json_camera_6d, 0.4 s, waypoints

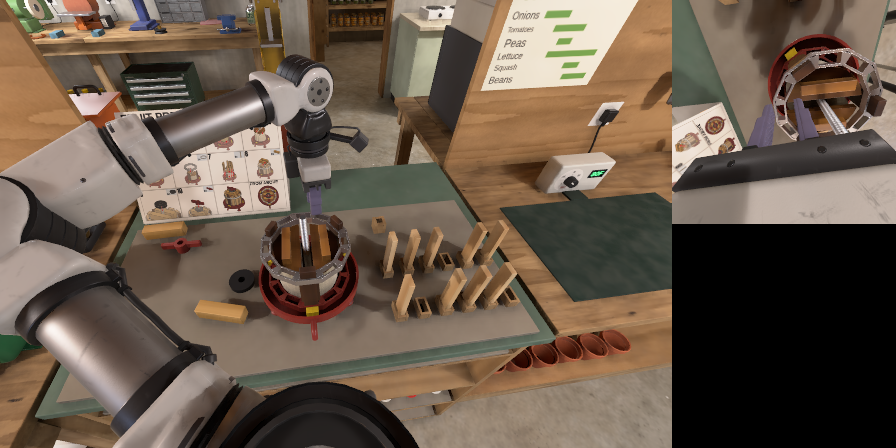R -44 -43 561, 0 70 72, 25 69 -67, 28. Base. Camera 1469, 0 -70 -72
{"arm": {"position": [-0.044, -0.043, 0.561], "rotation": [0.968, -0.184, 0.171, 0.251, 0.695, -0.674], "gripper": 0.028}, "base": [0.000, 0.000, 0.000]}

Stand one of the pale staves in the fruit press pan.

{"arm": {"position": [0.013, -0.040, 0.551], "rotation": [0.656, -0.544, 0.523, 0.755, 0.472, -0.456], "gripper": 0.028}, "base": [0.000, 0.000, 0.000]}
